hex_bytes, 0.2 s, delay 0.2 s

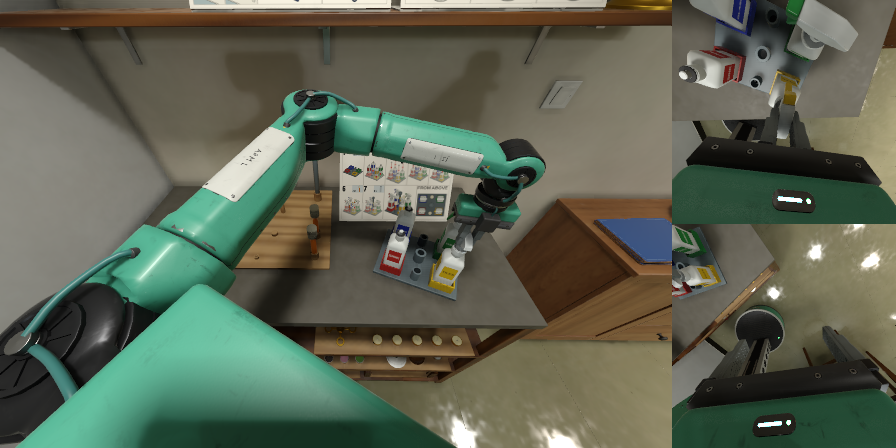R 512 195 88, 0 100 0, 87 0 -49, 110. L 316 423 353, 0 100 0, 98 0 -22, 16. Base. Head 29 46. Camera 1488, 0 72 70, 100 0 0

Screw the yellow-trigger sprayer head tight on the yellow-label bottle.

8008008008008008000008008008007F7808D73FFF800800800800800
